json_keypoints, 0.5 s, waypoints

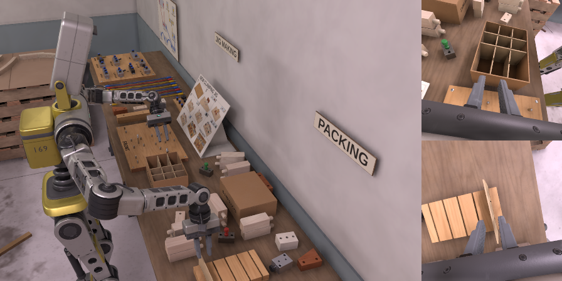R 389 -523 133, 1 -26 -97, -100 -3 0, 24. L 422 195 142, 1 -74 -67, -100 1 -3, 25. Base. Camera 110 -1416 1136, 27 81 -53, 95 -32 0
{"right": {"points": [388.4, -492.4, 248.8, 411.3, -522.7, 132.8, 366.9, -524.0, 132.9]}, "left": {"points": [420.5, 284.2, 222.1, 399.9, 195.4, 140.9, 444.5, 194.9, 142.4]}, "base": [0.0, 0.0, 0.000]}

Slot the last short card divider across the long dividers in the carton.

{"right": {"points": [389.8, -507.4, 193.2, 412.7, -537.7, 77.2, 368.3, -539.0, 77.3]}, "left": {"points": [420.6, 284.4, 221.8, 400.2, 195.4, 140.8, 444.1, 194.8, 142.3]}}
